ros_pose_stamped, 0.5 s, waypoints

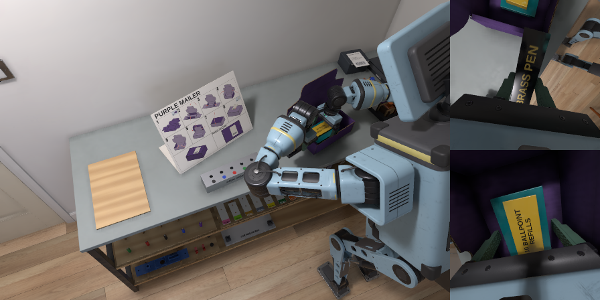R 504 24 18, -1 10 -99, 99 15 0, 104. L 420 222 121, 2 -10 -99, -98 -18 0, 41. Base. Camera -192 812 1184, 55 -22 -81, -42 -91 -4
right_pose: {position: {x: 0.5045, y: 0.0240, z: 0.0178}, orientation: {x: -0.649, y: -0.759, z: -0.036, w: 0.039}}
right_gripper: {position: 0.1041}
left_pose: {position: {x: 0.4201, y: 0.2219, z: 0.1211}, orientation: {x: 0.767, y: -0.639, z: 0.041, w: 0.032}}
left_gripper: {position: 0.0410}
base: {forward: 0.0000, left: 0.0000, turn_left: 0.000}

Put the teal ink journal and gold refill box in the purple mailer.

right_pose: {position: {x: 0.4959, y: 0.0215, z: 0.1086}, orientation: {x: -0.649, y: -0.759, z: -0.037, w: 0.040}}
left_pose: {position: {x: 0.4205, y: 0.2201, z: 0.1214}, orientation: {x: 0.767, y: -0.639, z: 0.041, w: 0.032}}
left_gripper: {position: 0.0313}
base: {forward: 0.0001, left: 0.0000, turn_left: 0.000}
